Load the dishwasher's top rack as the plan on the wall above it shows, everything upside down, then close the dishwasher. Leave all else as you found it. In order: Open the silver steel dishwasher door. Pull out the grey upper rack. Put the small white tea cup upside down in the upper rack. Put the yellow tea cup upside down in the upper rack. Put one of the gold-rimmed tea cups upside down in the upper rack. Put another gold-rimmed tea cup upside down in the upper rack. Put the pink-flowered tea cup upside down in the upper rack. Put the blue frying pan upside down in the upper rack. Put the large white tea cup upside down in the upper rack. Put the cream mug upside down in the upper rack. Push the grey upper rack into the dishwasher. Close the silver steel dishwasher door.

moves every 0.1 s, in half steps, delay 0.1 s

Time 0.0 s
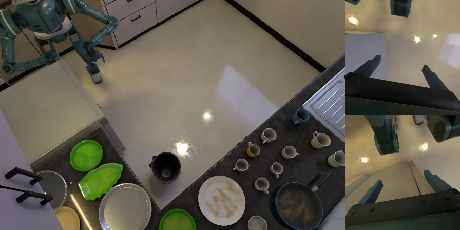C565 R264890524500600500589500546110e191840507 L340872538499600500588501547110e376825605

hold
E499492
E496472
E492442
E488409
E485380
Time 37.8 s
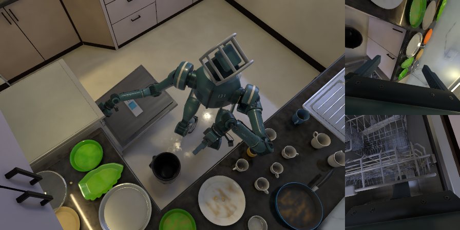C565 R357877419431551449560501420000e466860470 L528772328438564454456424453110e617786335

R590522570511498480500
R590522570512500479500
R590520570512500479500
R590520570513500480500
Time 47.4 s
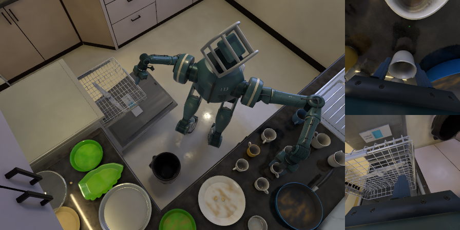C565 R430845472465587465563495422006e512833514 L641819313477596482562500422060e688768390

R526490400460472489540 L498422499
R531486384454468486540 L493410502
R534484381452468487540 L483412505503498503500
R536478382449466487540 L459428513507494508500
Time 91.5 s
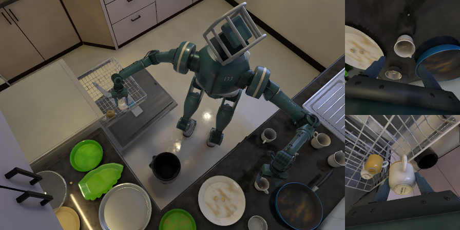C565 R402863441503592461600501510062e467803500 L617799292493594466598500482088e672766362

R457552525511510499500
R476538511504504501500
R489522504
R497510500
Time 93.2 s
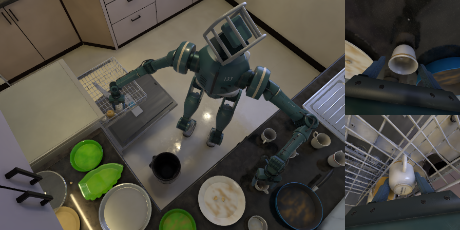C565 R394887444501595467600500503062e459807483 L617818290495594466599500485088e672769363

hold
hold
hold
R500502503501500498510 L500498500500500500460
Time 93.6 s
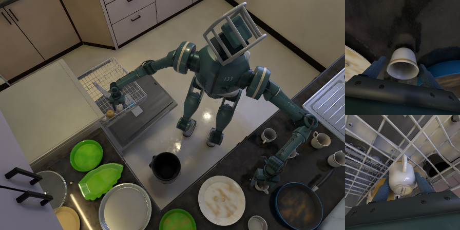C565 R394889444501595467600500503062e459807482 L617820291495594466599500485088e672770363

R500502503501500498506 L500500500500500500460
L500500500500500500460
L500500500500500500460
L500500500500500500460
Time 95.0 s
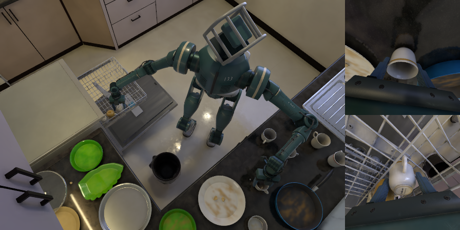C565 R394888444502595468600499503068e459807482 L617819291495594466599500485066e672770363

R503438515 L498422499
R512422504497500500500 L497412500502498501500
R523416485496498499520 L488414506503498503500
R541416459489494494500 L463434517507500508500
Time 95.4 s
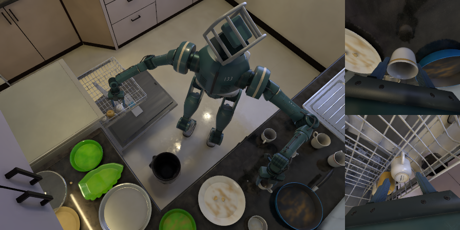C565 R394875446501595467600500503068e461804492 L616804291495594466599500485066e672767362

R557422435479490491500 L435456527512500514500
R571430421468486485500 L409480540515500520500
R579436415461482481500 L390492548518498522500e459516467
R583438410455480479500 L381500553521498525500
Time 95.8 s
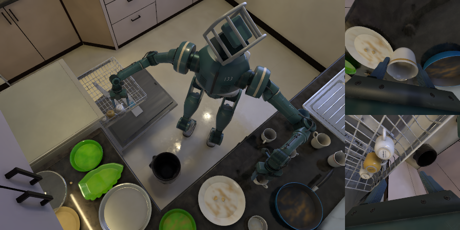C565 R407857432511587452599494511088e466804497 L601794298484595475598513486066e664769354

R584438408455480479500 L379500554520500526500
R583436410455480479500 L381502556520500526500
R583434413454478481500 L381500556520498526500
R582434414454478481500 L379500554520498526500
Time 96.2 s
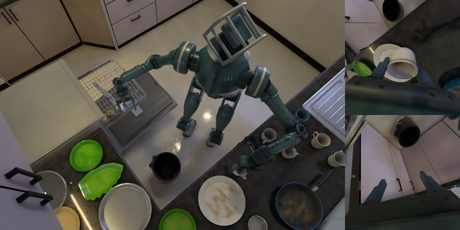C565 R423845415528569433596487526088e470810494 L579794308469594487595530490066e655773349

R582434414455480479500 L381498553520500526500
R582434417455480479500 L382498554520500526500
R581434419457480481500 L382498554520500526500
R580434420457480481500 L382498554520500526500
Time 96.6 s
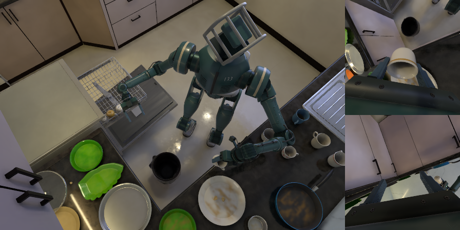C565 R440832397547539421588485545088e474817485 L554793319452588501588548496066e642780345

R580434420457480481500 L382498554521498525500
R578434422457480481500 L383496553520498526500e432528499
R579434425457480481500 L383496553520498526500
R579434425457482481500 L383496553520500526500
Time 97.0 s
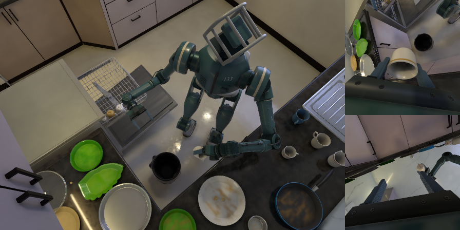C565 R457818380562506422579490561088e480824471 L529793331437577513578563506066e627787344

R577434426457482481500 L383496553520500526500
R571438431458482482500 L390494550518498525500
R564444439461482484500 L398496547517498524500
R548460456473488489500 L424498534512498517500
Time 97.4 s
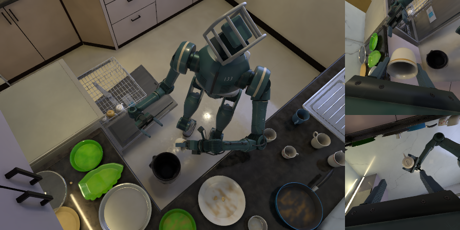C565 R474804364570473434569501573088e487827453 L504792342424561523565574516066e610794346

R531474471485494493500 L450498521508500512500
R513488487493498497500 L477498510
R504496495 L492500504500500503500
hold
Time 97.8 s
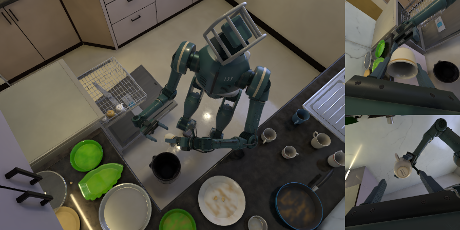C565 R481798357572460443564508576088e491827443 L492791348419552527558578522066e602797350

hold
R509496495
R518492487
R532486477
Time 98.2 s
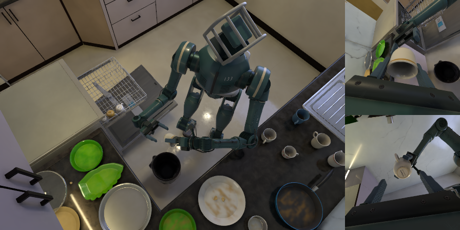C565 R482798356572460443565508576088e491827443 L492791348419552527558579522066e602797350

R538480472
R542478470
R538478472
R528484479
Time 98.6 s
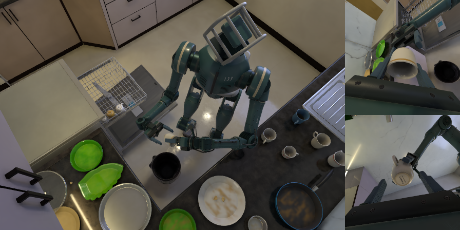C565 R489794351572460443564508576088e495827440 L492791348419552527558579522066e602797350

R520490485
R509496492
hold
hold
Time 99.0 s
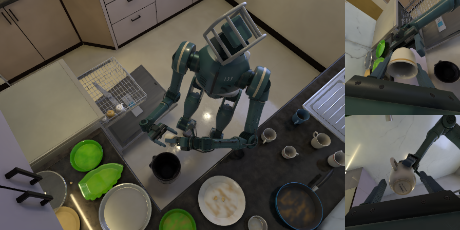C565 R494792347572460443565508576088e497827438 L492791348419552527558579522066e602797350

R500500500500498500460
R500500500500498500460
R500500500500500500460
R500500500500500500460
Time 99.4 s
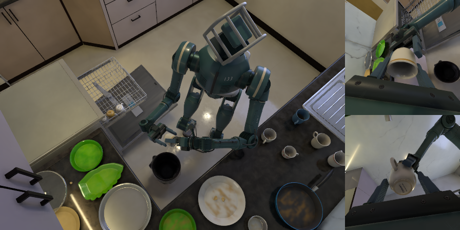C565 R494792347572460444564508576073e497826438 L492791348419552527558579522066e602797350

R500500500500500500460
R500500500500500500490
R500500500500500500490
R500500500500500500490
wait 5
L500500500500500500522
hold
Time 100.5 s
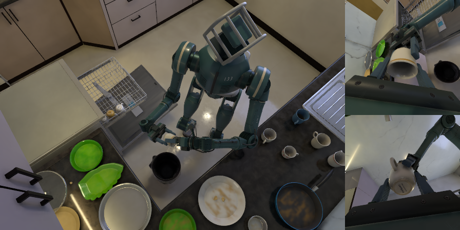C565 R494792347572460444564508576062e497827438 L492791348419552527558579522066e602797350

hold
hold
hold
hold
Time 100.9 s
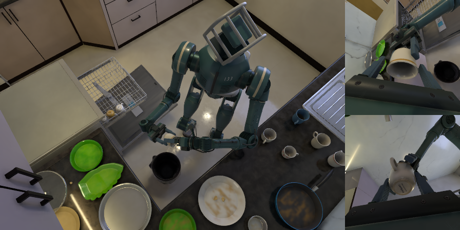C565 R494792347572460444564508576062e497827438 L492791348419552527558579522088e602797350

L505496497
L516492490
L532484477
R499500502 L549478465
R493508505507502498500 L567478459496506499500
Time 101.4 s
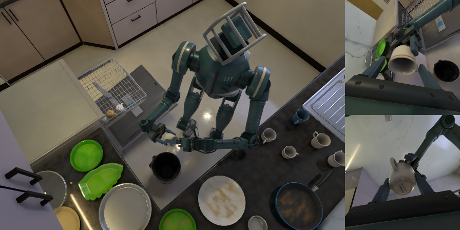C565 R494792347572460444564508576062e497827438 L496790345419552527557579522088e605796349

R484524513518506494500 L582486458488512496500
R471544523530510491500 L597498460478518492500
R455562533544512489500 L611510464470526489500
R447574540551514487500 L617520466466532488500
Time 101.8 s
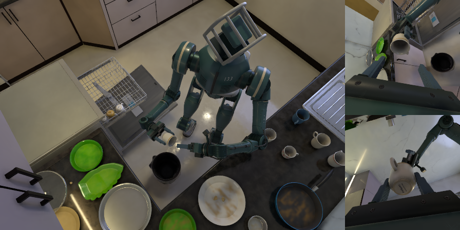C565 R490797350568465436567496574062e497828444 L513787336422556528561579510088e616793346

R446578544555514485500 L620522466465534490500
R447580547557516484500 L622524467464534487500
R444580550558516485500 L623524465464534487500
R445578553555518485500 L622524467464534487500
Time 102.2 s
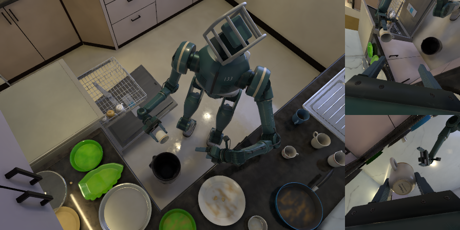C565 R479813359558488419572462558062e494829461 L538791329434569528565572476088e632789346

R444572557554522484500 L620522466464532487500
R444570563554524484500 L621522464462532487500
R442566566554526484500 L623522462462534487500
R442566569552526483500e488480560 L623522462464534487500
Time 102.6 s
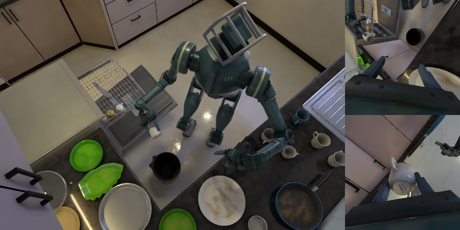C565 R467829372545516412573436525062e491826477 L563796322446581521561555443088e648784350

R444566570552526483500 L623522462464532487500
R444564573551528484500 L621520461464532487500
R441558576551530487500 L621520461463534486500
R440554580550532486500 L617518463464532487500
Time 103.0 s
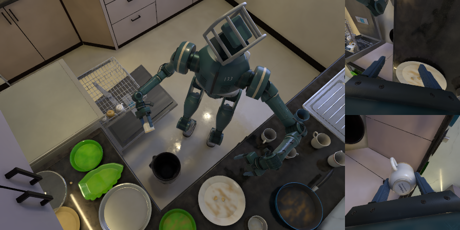C565 R455842387531545416565426485062e487821489 L589800313457590510548532418088e663778357

R439548582548534488500 L613516465466530488500
R441546586550536489500 L596514470470526489500
R440542588550538489500 L570510477478520492500
R439540589547538489500e479478519 L540506486487512494500
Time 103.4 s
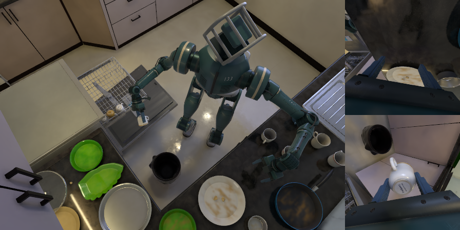C565 R442853405517571431550434444062e483815498 L612804306465594495530506405088e676769367

R439538589546538491500 L518502494
R439532592547540492500
R438522594545542495500 L500500500500500500500
R436518595544542497500
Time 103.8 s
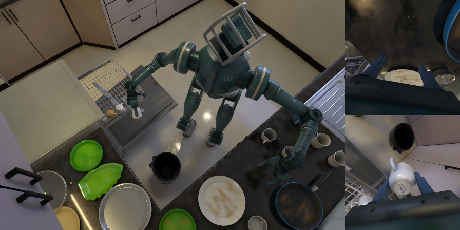C565 R427861427505591460521460411062e477809502 L617805304467594492525500403088e678766370

R436514595542542498500
R440514593541542500500
R447520588538538500500
R458532574528528500500
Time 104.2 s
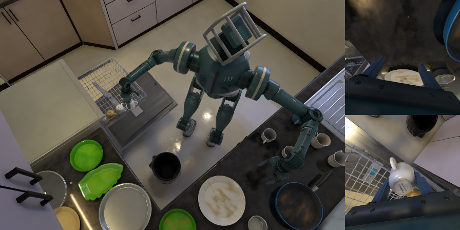C565 R414864447497599488491488401062e471804503 L617805304467594492525500403088e678766370

R471546556518518499500
R485556534510510500500
R492562517
R499562504
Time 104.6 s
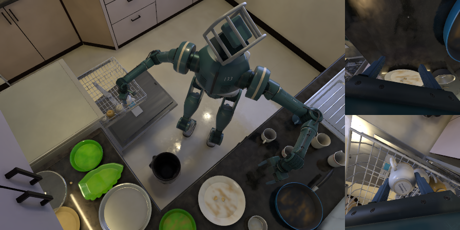C565 R409874457497600501479500402062e470806500 L617805304467594492525500403088e678766370

R500558497
R501548496
R499538494
R500526497
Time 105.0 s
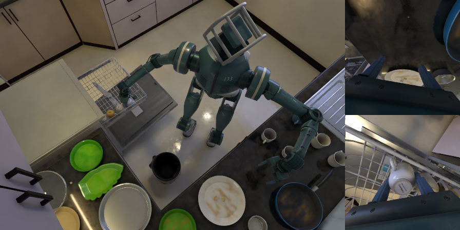C565 R409885457497600501479500402062e470809496 L617805304467594492525500403088e678766370

R501516498
R500506500500500500510
R500500500500500500506
R500500500
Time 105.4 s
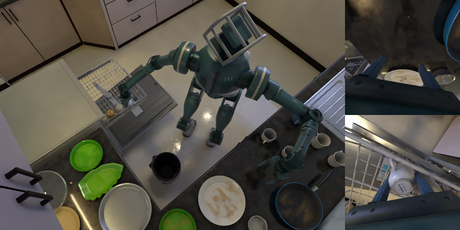C565 R409889457497600501479500402065e470810494 L617805304467594492525500403088e678766370

hold
hold
hold
R500488500
R501474498
